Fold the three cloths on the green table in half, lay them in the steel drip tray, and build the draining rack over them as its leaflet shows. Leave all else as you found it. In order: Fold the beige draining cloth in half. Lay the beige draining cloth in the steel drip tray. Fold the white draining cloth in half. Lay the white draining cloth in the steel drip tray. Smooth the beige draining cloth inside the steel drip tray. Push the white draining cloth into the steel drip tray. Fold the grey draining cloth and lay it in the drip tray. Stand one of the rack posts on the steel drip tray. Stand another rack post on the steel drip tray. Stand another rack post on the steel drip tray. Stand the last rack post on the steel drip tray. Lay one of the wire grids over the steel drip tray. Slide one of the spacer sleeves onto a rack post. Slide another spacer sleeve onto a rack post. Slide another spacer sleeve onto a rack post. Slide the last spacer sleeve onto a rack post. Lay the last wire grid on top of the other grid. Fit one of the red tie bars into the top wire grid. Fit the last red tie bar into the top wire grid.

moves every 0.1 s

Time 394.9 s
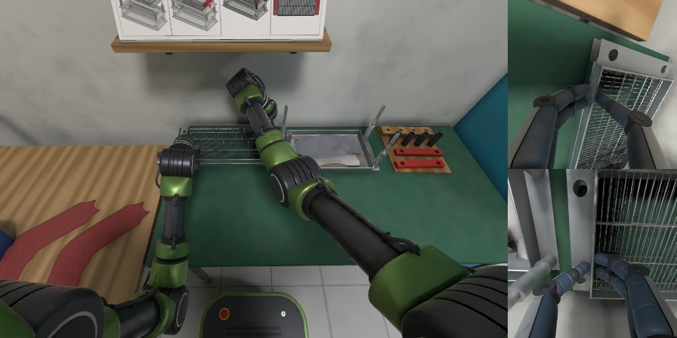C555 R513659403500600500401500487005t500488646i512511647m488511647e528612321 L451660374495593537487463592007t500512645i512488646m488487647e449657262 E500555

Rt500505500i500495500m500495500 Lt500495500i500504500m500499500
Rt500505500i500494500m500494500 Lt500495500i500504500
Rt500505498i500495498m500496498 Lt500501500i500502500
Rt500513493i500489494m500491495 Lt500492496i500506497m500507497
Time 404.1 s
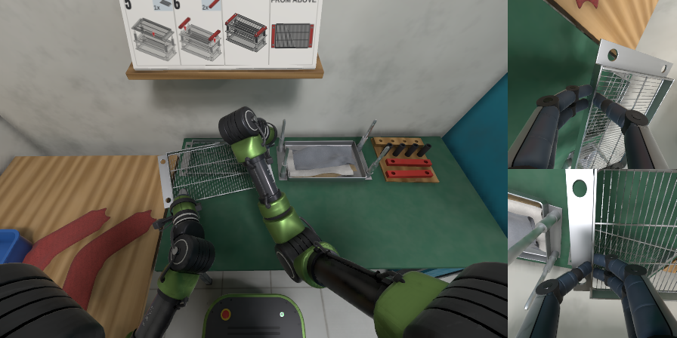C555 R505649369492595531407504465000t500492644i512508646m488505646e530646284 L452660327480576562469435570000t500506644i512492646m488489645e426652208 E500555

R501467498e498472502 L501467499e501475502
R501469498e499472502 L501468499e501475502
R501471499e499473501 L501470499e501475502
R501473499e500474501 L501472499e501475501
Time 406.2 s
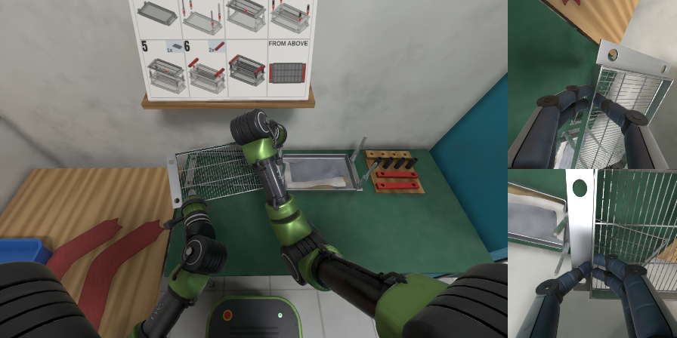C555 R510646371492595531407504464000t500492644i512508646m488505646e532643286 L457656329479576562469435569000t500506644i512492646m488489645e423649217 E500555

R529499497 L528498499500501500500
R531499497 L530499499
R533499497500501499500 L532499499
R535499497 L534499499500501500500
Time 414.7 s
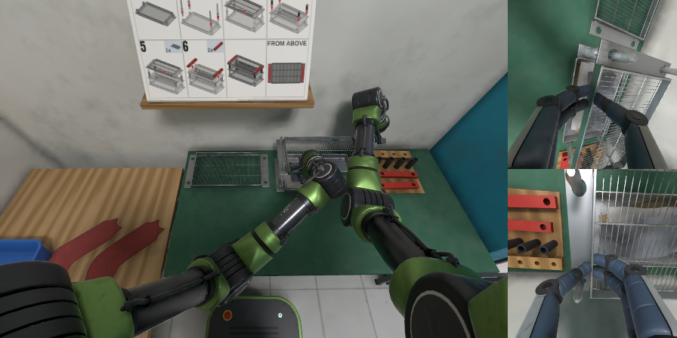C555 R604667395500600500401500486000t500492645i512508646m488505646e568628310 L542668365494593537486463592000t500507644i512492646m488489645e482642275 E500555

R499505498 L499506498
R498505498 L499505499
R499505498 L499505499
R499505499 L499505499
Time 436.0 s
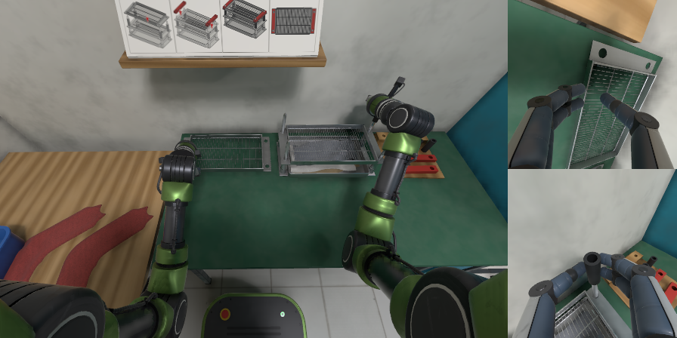C555 R608621402552546572582498442015t500484645i512516646m488517646e569645285 L445663369495593537486462591022t500520646i512482647m488481646e444656255 E500555

R499506499
R500506499
R500507499
R500507499
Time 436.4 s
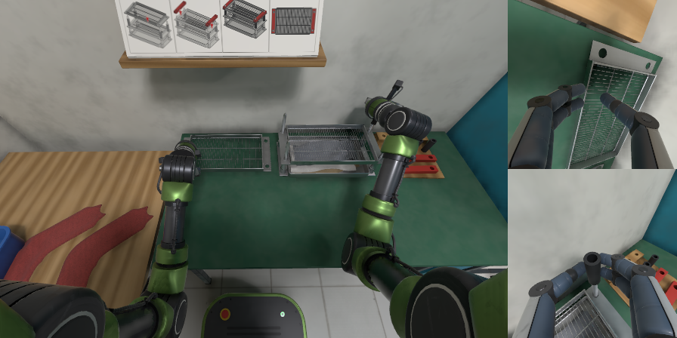C555 R608624402552546572582498442015t500484645i512516646m488517646e569646284 L445663369495593537486462591022t500520646i512482647m488481646e444656255 E500555

R499507499
R499506499
R499506499
R499506499
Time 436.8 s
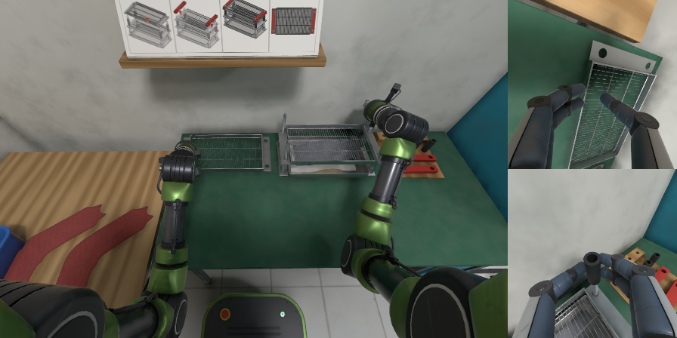C555 R608626402552546572582498442015t500484645i512516646m488517646e568646283 L445663369495593537486462591022t500520646i512482647m488481646e444656255 E500555

R500506499
R500506499
R500506498
R499506498
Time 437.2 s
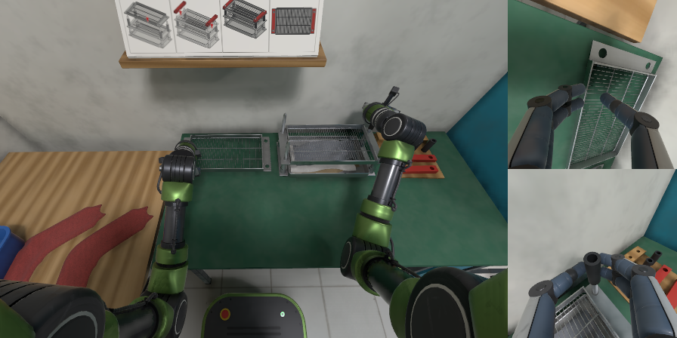C555 R608628402552545572582498442015t500484645i512516646m488517646e568647282 L445663369495593537486462591022t500520646i512482647m488481646e444656255 E500555

R499506499
R499507499
R500507499
R500507499
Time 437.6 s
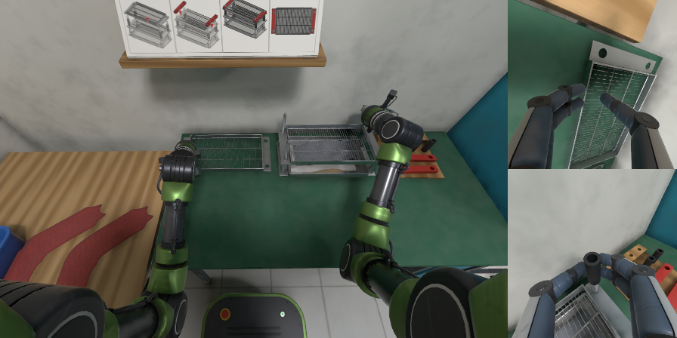C555 R608631402552546572582498442015t500484645i512516646m488517646e567648280 L445663369495593537486462591022t500520646i512482647m488481646e444656255 E500555

R500506499
R499506499
R499506499
R499506499
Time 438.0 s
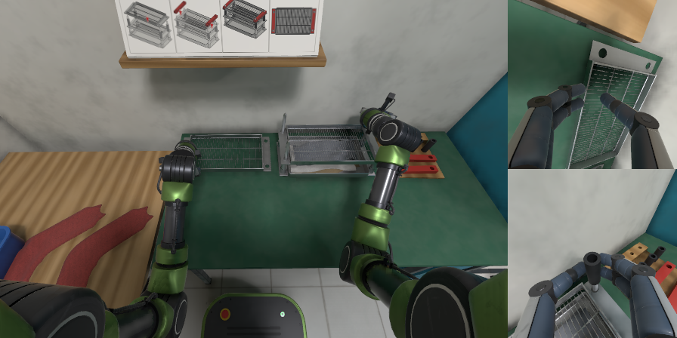C555 R608633402552546572582498442015t500484645i512516646m488517646e567648279 L445663369495593537486462591022t500520646i512482647m488481646e444656255 E500555

R500506499
R500506499
R500506499
R499507499
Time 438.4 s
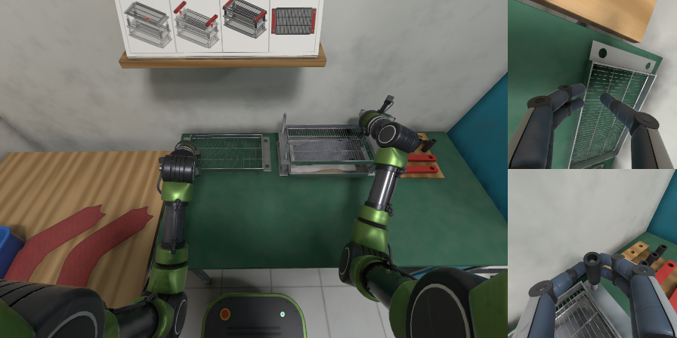C555 R608636402552545572582498442015t500484645i512516646m488517646e567648278 L445663369495593537486462591022t500520646i512482647m488481646e444656255 E500555

R499507499
R499506499
R500506499
R500506499
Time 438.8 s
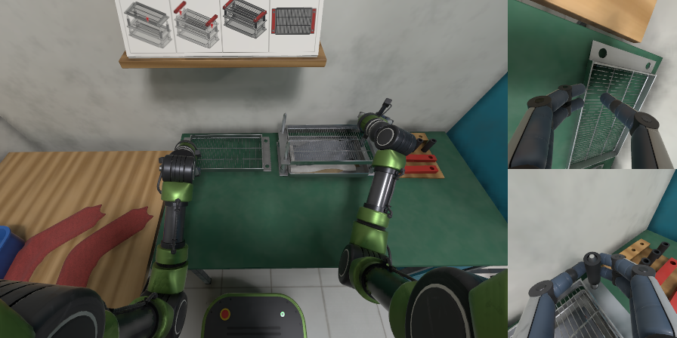C555 R608639402552546572582498442015t500484645i512516646m488517646e566649278 L445663369495593537486462591022t500520646i512482647m488481646e444656255 E500555

R500506499
R499506499
R499506499
R499506499
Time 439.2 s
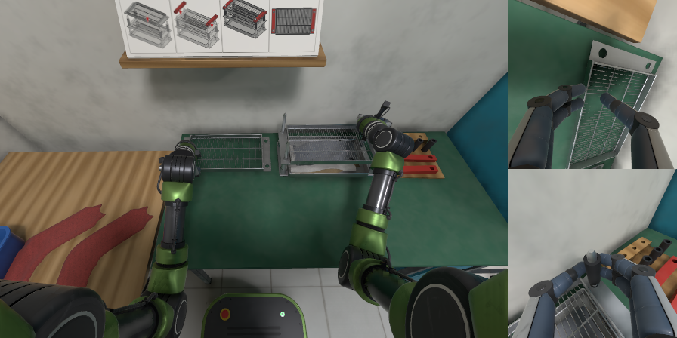C555 R608641402552546572582498442015t500484645i512516646m488517646e566649277 L445663369495593537486462591022t500520646i512482647m488481646e444656255 E500555

R500506499
R500506499
R500506499
R500505499
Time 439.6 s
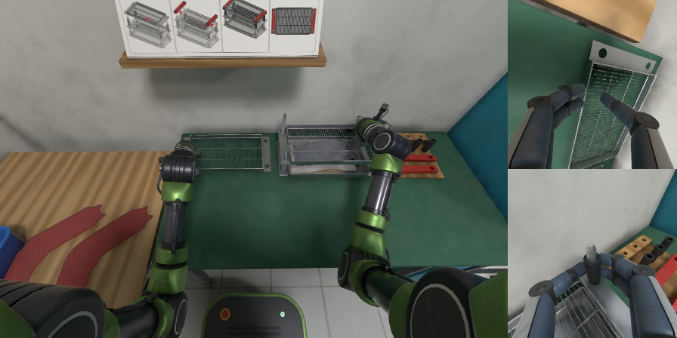C555 R608643402552546572582498442015t500484645i512516646m488517646e566650276 L445663369495593537486462591022t500520646i512482647m488481646e444656255 E500555

R499504499
R499503499
hold
hold
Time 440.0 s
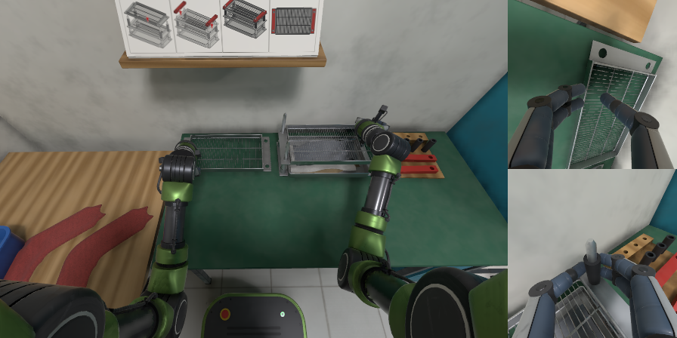C555 R608645402552546572582498442015t500484645i512516646m488517646e565650275 L445663369495593537486462591022t500520646i512482647m488481646e444656255 E500555

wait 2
R500500499
hold
R500501499
R500501499
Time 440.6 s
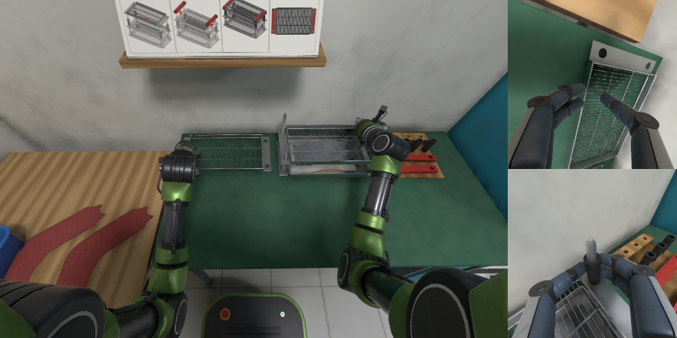C555 R608645402552545572582498442015t500484645i512516646m488517646e565650275 L445663369495593537486462591022t500520646i512482647m488481646e444656255 E500555

hold
R499502499
R499503499
R500499499
hold
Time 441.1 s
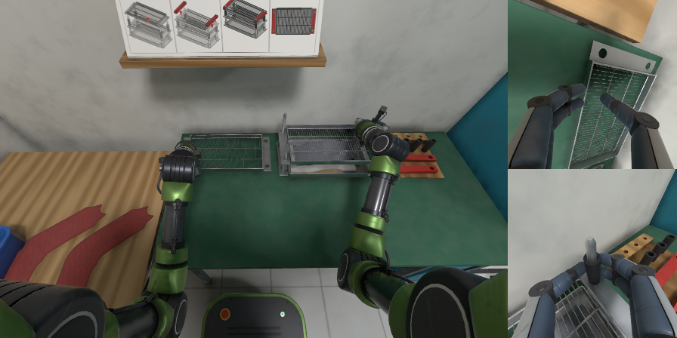C555 R608645402552545572582498442015t500484645i512516646m488517646e565650275 L445663369495593537486462591022t500520646i512482647m488481646e444656255 E500555

R500499499
hold
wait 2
Rt500506498i500495498m500493497
Rt500502499i500498499m500498499
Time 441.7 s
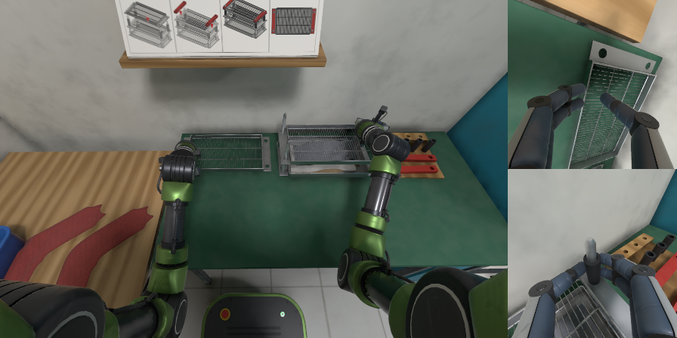C555 R608645402552545572582498442015t500484645i512516646m488517646e565650275 L445663369495593537486462591022t500520646i512482647m488481646e444656255 E500555

Rt500499500i500501500m500501500
Rt500498500i500502500m500502500
Rt500497500i500503500m500503500
Rt500496500i500504500m500504500
Rt500494500i500505500m500505500
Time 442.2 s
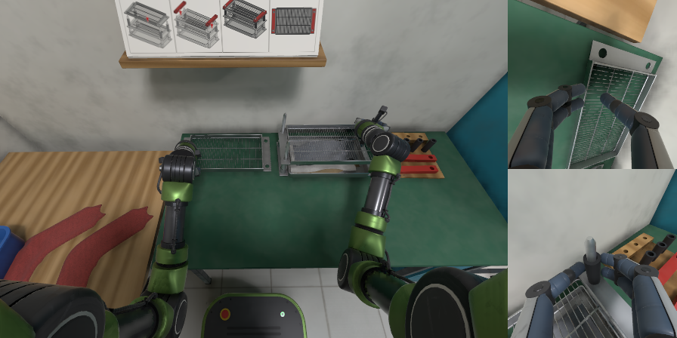C555 R608645402552546572582498442023t500480645i512520646m488520646e565650275 L445663369495593537486462591022t500520646i512482647m488481646e444656255 E500555

hold
Ri500503500
hold
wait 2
R497496496
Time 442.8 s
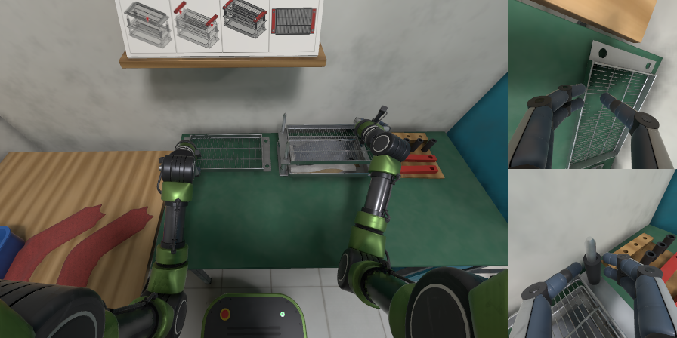C555 R608645402552546572582498442030t500476645i512523646m488523646e565650275 L445663369495593537486462591022t500520646i512482647m488481646e444656255 E500555

R495494494
R492490490
R491487489
R493482488
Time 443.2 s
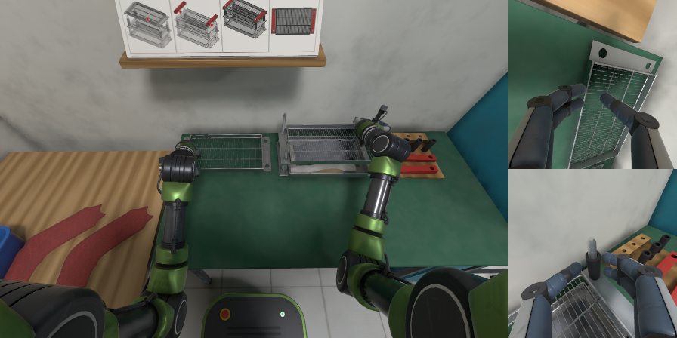C555 R605642399552545572582498442030t500476645i512523646m488523646e564651274 L445663369495593537486462591022t500520646i512482647m488481646e444656255 E500555

R496478488
R499471488
R502466488500501500500
R503464487
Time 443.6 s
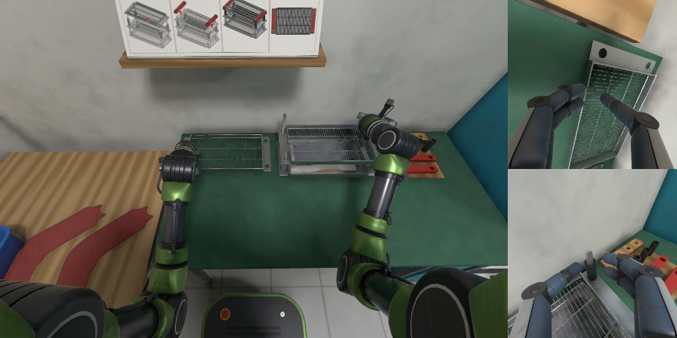C555 R605634396552545572582498442030t500476645i512523646m488523646e565650274 L445663369495593537486462591022t500520646i512482647m488481646e444656255 E500555

R504467487500500500500
R510476486501498499500
R519485487502496499500
R533493487504493499500
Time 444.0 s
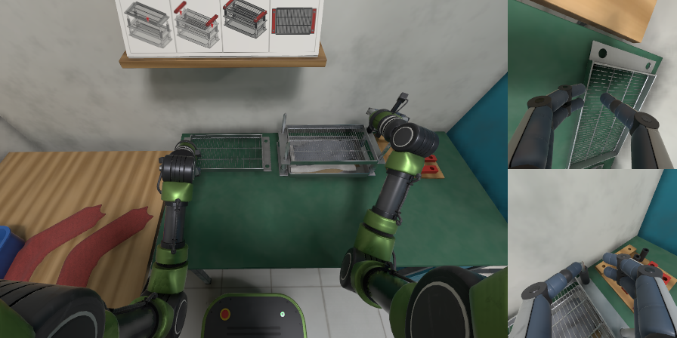C555 R609625391551544574583498444030t500476645i512523646m488523646e567650275 L445663369495593537486462591022t500520646i512482647m488481646e444656255 E500555

R544496489505491499500
R549498489505490499500
R548501489505490499500
R543509488504491499500
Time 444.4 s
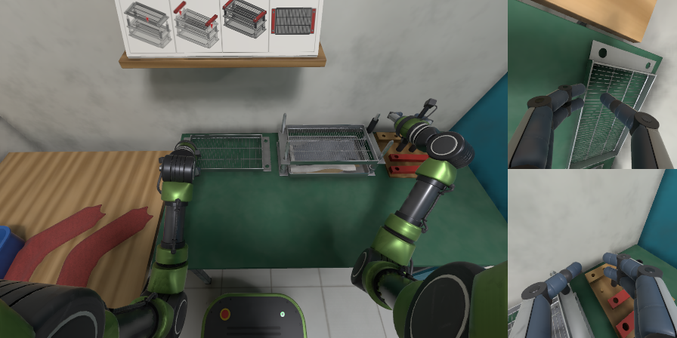C555 R625625388542539582589500454030t500476645i512523646m488524646e574649274 L445663369495593537486462591022t500520646i512482647m488481646e444656255 E500555

R538520487503491499500
R532531487501493499500
R527538489501494499500
R520541493500495500500
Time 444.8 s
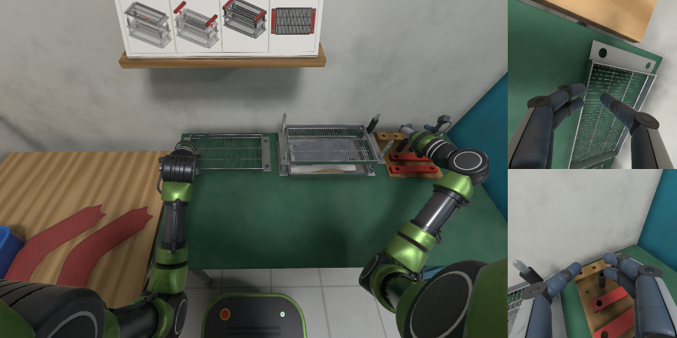C555 R636635384535537586593500462030t500476645i512523646m488524646e579648271 L445663369495593537486462591022t500520646i512482647m488481646e444656255 E500555

R514541496500496500500
R509541498
R505541498
R504538499500499500500
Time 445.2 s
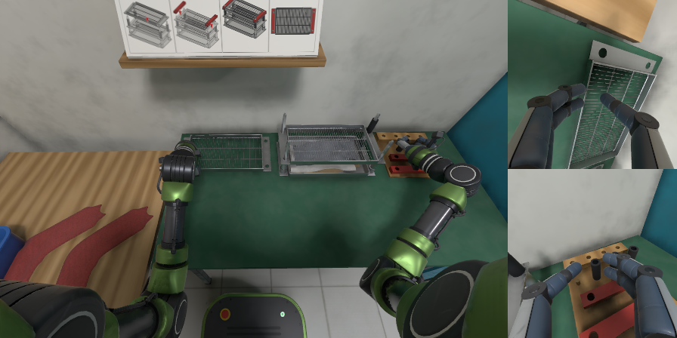C555 R639650384532537587594500465030t500476645i512523646m488524646e579649269 L445663369495593537486462591022t500520646i512482647m488481646e444656255 E500555

R503534499
R504528501
R504522503
R505516508
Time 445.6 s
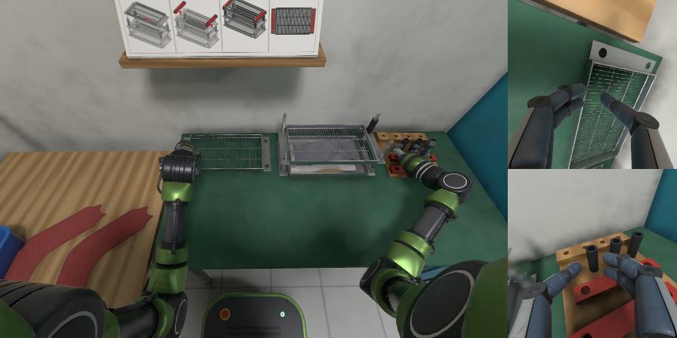C555 R641659384532537587594500466030t500476645i512523646m488524646e579649269 L445663369495593537486462591022t500520646i512482647m488481646e444656255 E500555

R505512513
R504507515
R503505513
R503503511
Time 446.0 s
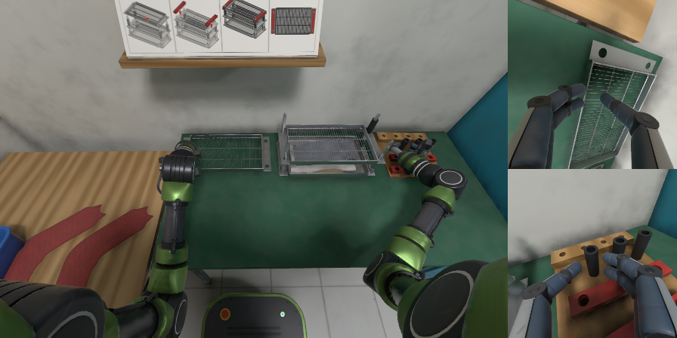C555 R643662389532537587594500466030t500476645i512523646m488524646e581647272 L445663369495593537486462591022t500520646i512482647m488481646e444656255 E500555

R503502509
R503501508
R502500507
R501500506
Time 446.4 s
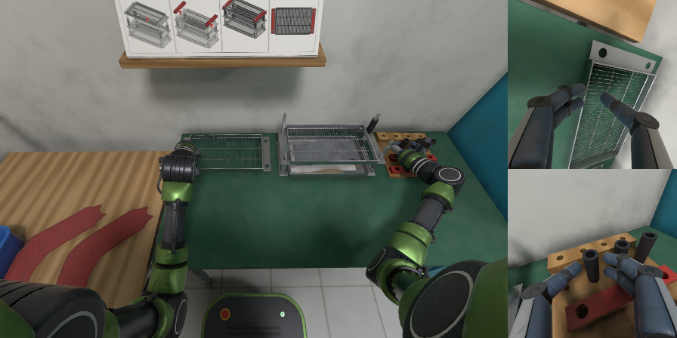C555 R644663392532537587594500466030t500476645i512523646m488524646e583646274 L445663369495593537486462591022t500520646i512482647m488481646e444656255 E500555

R501500504
hold
R500499501
hold
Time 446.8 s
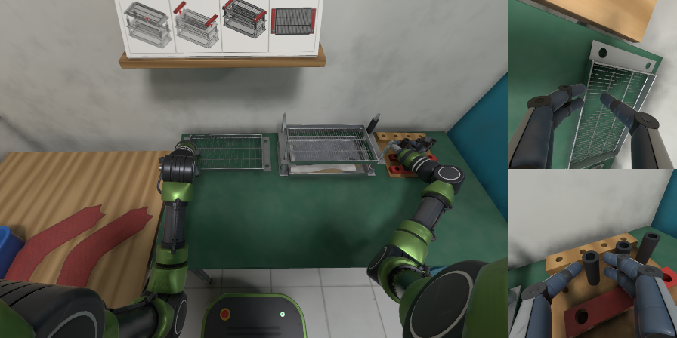C555 R644664393532537587594500466030t500476645i512523646m488524646e584645275 L445663369495593537486462591022t500520646i512482647m488481646e444656255 E500555

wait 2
Rt500504500i500497500m500497500
Rt500505500i500496500m500496500
hold
Rt500505500i500496500m500496500
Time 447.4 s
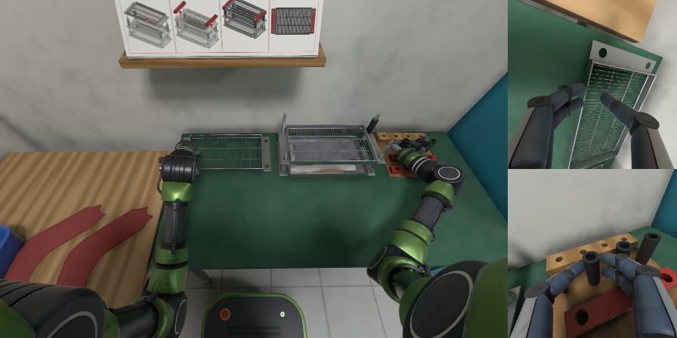C555 R644664394532537587594500466023t500480645i512520646m488520646e584645276 L445663369495593537486462591022t500520646i512482647m488481646e444656255 E500555

Rt500505500i500496500m500496500
Ri500496500
Rt500500501i500499500m500496500
Rt500502499m500499500
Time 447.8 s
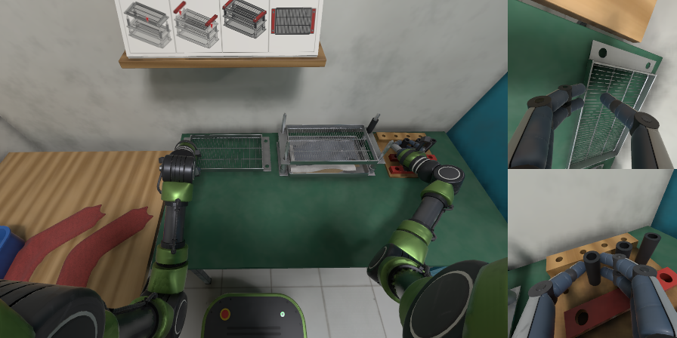C555 R644664394532537587594500466018t500483646i512518647m488518646e584645276 L445663369495593537486462591022t500520646i512482647m488481646e444656255 E500555

Rt500506498i500497499m500498499
Rt500509496i500494498m500496498
Rt500509497m500495498
Ri500493498m500493498
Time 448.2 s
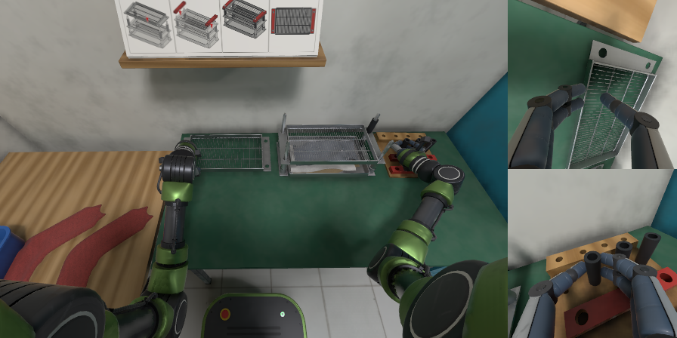C555 R644664394532537587594500466016t500485645i512518646m488518646e584645276 L445663369495593537486462591022t500520646i512482647m488481646e444656255 E500555

hold
hold
hold
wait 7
R499494499
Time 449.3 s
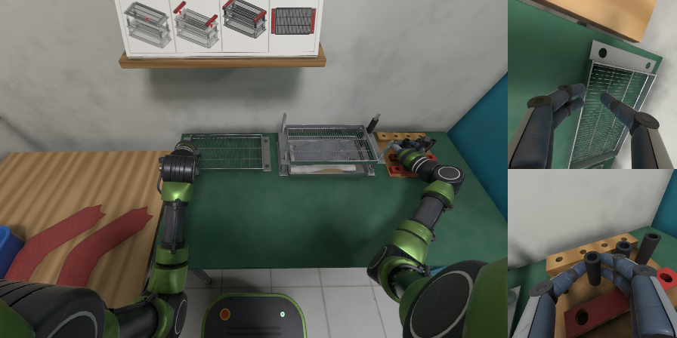C555 R644664394532537587594500466016t500485645i512518646m488517646e584645276 L445663369495593537486462591022t500520646i512482647m488481646e444656255 E500555

R499489499
R499483499
R499479500
R499475500
